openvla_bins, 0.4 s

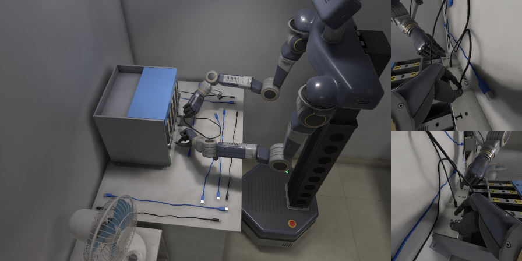R -56 -88 1597, -71 44 55, -6 73 -68, 9, tips 14 29 125, 15 64 125, 6 44 74, -10 40 66, -22 39 60. L -78 59 1495, -79 29 54, -14 77 -62, 0, tips 16 -36 124, 16 -58 126, 7 -45 64, -10 -43 57, -21 -41 52. Base. Camera 1234, -2 -64 -77

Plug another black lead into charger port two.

128 128 128 128 128 128 25 128 128 128 128 128 128 128 128 128 128 128 128 128 128 128 126 129 127 128 131 130 0 128 124 126 129 132 126 128 128 127 128 128 128 128 127 127 128 128 128
